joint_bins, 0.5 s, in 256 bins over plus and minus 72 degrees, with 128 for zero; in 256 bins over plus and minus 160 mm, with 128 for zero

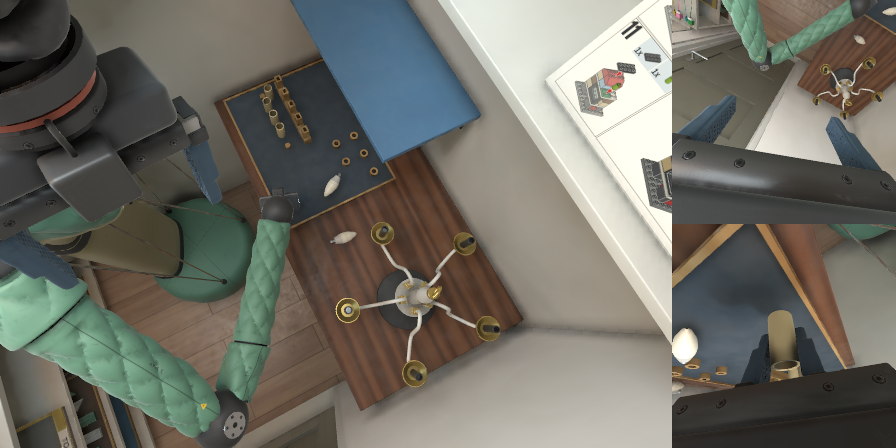R joints 40 43 -83 119 54 -55 -19, 495 -15 77, -1 50 -87, -100 -3 0, 28. L joints 124 1 -71 90 126 -89 43, 463 -316 933, -6 -28 -96, 83 51 -20, 110. Torso joints 915. Base. Camera 601 -400 1215, 5 24 -97, 99 -11 2

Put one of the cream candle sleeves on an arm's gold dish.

142 135 134 125 154 123 112 54 128 128 128 128 128 128 128 255 128 128 128 128
